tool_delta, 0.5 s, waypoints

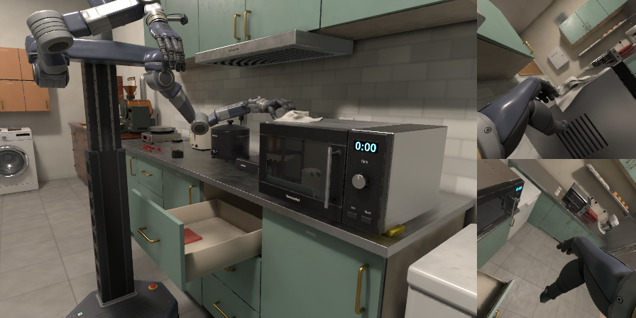R -199 -90 943, 0 100 0, 60 0 -80, 96, tips 15 -12 123, 21 106 124, 4 106 125, -13 107 122, -28 104 102. L 199 76 1318, 40 66 -63, -36 75 56, 55, tips 15 -12 125, 21 -82 125, 4 -82 126, -12 -82 122, -28 -84 109. Camera 1271, 0 19 98, 100 0 0

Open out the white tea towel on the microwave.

R500500500500500500500 L496473557525503503499t500500500m500500500r500500500l501500499
